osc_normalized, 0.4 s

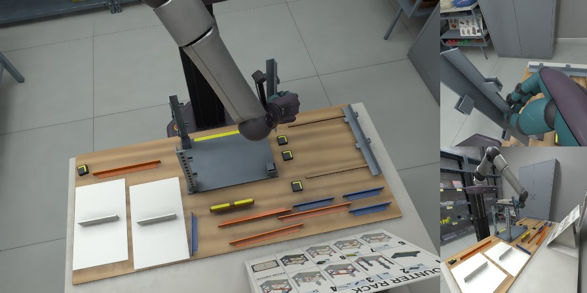R 401 178 228, -72 -3 -70, 0 100 -5, 0, tips 15 39 124, 24 52 126, 6 54 125, -10 42 57, -22 42 51. Base. Camera 933 -48 992, -47 4 -88, 19 98 -5

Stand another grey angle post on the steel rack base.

[-0.041, -0.104, -0.130, -0.002, 0.184, -0.007, 1.00, 0.000, 0.000, 0.000, 0.000, 0.000, 0.000, 0.000, 0.000, 0.000, 0.000, 0.000, 0.000, 0.000, 0.000, 0.000, 0.000, 0.000, 0.000]
